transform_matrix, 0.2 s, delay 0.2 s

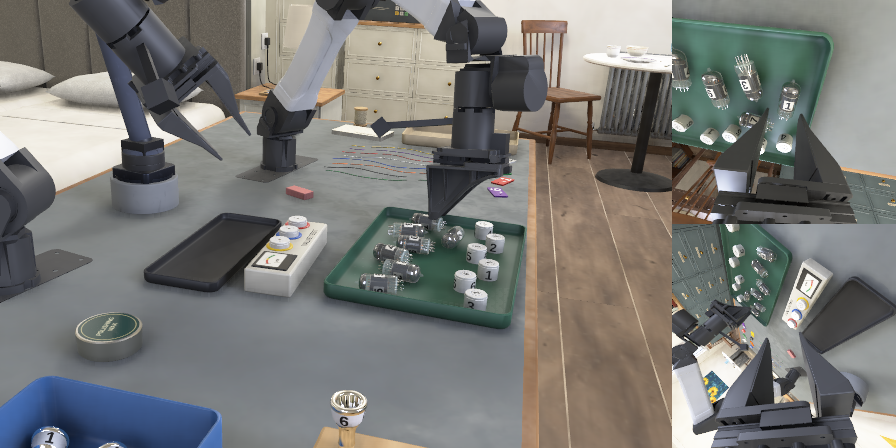R 279 -177 175, 34 57 -75, -54 -54 -65, 38. L 428 125 37, 9 -15 -98, -2 99 -16, 38. Camera 695 -771 344, -40 85 -34, 90 44 4
right matrix: 0.770 -0.542 0.336 0.279 -0.625 -0.538 0.565 -0.177 -0.125 -0.645 -0.753 0.175; gripper: 0.038
left matrix: -0.996 -0.017 0.092 0.428 -0.031 0.988 -0.153 0.125 -0.088 -0.155 -0.984 0.037; gripper: 0.038

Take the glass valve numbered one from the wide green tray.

right matrix: 0.770 -0.542 0.336 0.279 -0.625 -0.538 0.566 -0.177 -0.126 -0.646 -0.753 0.175
left matrix: -0.995 -0.022 0.094 0.429 -0.037 0.986 -0.163 0.125 -0.089 -0.165 -0.982 0.021
